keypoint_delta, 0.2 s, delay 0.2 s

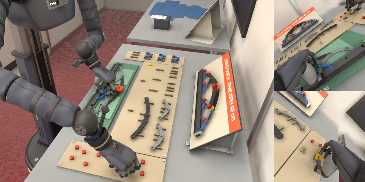R -31 650 471, 0 100 0, 97 0 -26, 9, tips 17 29 107, 18 63 108, 6 44 65, -10 40 58, -21 41 53. L -129 642 868, -2 99 -12, -94 2 33, 4, tips 18 -33 107, 18 -59 108, 7 -45 63, -11 -42 56, -22 -41 51. Camera 658, 1 58 81, 100 -2 0

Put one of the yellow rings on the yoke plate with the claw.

R491479536508499497490499502t500505498i501494498m500501497r499501499l500501498 L500491501494500502508500497t500506501i499494500m500500500r500500500l500500500
